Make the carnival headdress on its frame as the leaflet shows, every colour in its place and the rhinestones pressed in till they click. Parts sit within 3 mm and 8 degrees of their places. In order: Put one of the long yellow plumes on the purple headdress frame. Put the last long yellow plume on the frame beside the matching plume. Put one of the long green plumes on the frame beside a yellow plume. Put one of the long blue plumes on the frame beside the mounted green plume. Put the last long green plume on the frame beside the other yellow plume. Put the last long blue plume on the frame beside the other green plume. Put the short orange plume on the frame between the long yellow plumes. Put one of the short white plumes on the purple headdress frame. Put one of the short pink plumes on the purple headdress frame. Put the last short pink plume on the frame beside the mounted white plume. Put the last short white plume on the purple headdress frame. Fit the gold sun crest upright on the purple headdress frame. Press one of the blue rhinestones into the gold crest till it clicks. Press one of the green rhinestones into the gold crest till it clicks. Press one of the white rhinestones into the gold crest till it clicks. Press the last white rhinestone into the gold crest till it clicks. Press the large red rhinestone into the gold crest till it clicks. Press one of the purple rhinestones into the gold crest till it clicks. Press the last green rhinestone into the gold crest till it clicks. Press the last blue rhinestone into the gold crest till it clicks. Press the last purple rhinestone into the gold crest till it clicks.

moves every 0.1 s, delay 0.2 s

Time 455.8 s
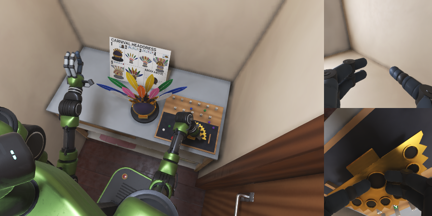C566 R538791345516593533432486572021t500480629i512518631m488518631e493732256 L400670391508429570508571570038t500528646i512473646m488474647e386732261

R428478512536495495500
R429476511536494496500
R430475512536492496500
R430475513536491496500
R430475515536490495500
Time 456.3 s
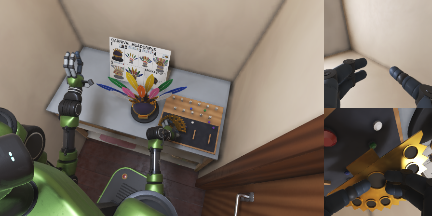C566 R506781352520561577426458552021t500480629i512518631m488518631e487735233 L400670391508429570508571570038t500528646i512473646m488474647e386732261

R430476518535489494500
R433479519532489494500
R439483520528490495500
R450487518522491496500
R462492515516493496500
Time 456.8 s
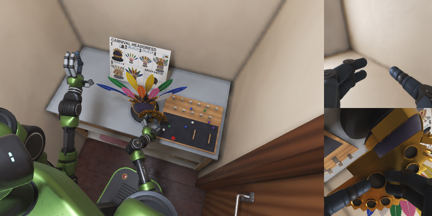C566 R479771360511519598417448520021t500480629i512518631m488518631e489735229 L400670391508429570508571570038t500528646i512473646m488474647e386732261

R478501509509496498500
R490508504
R498509500
hold
hold
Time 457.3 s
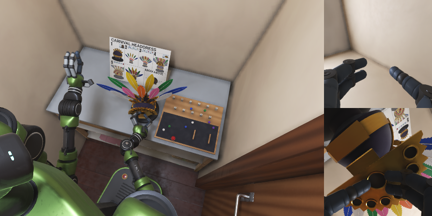C566 R466770365504500600414449504021t500480629i512518631m488518631e486735237 L400670391508429570508571570038t500528646i512473646m488474647e386732261

hold
R499502498502501499500
R497505497504502499500
R497507497504502500500
R499508498
R500510499501500500500
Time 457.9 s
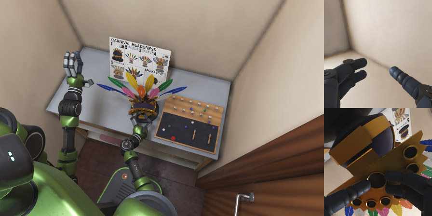C566 R466772365506498600414450504021t500480629i512518631m488518631e485735238 L400670391508429570508571570038t500528646i512473646m488474647e386732261

R500511499
R500510499
R500508499
hold
hold
